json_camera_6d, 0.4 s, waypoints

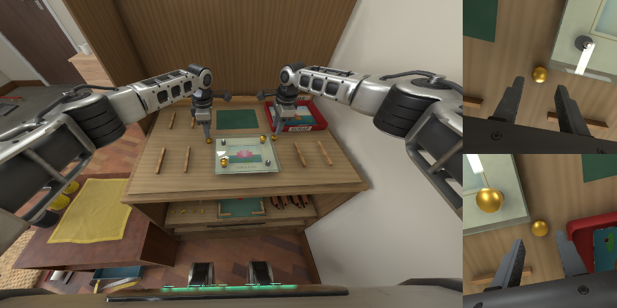R 184 -106 623, 0 64 77, -5 -77 64, 40. L -95 -93 612, 0 64 77, 6 77 -63, 40. Base. Camera 1274, 0 -63 -78
{"right": {"position": [0.184, -0.106, 0.623], "rotation": [-0.998, 0.041, -0.036, -0.055, -0.770, 0.636], "gripper": 0.040}, "left": {"position": [-0.095, -0.093, 0.612], "rotation": [0.998, -0.046, 0.041, 0.062, 0.771, -0.634], "gripper": 0.040}, "base": [0.000, 0.000, 0.000]}

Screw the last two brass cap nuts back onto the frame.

{"right": {"position": [0.184, -0.072, 0.664], "rotation": [-0.998, 0.044, -0.038, -0.058, -0.775, 0.629], "gripper": 0.040}, "left": {"position": [-0.096, -0.059, 0.653], "rotation": [0.998, -0.043, 0.040, 0.058, 0.773, -0.632], "gripper": 0.040}, "base": [0.000, 0.000, 0.000]}
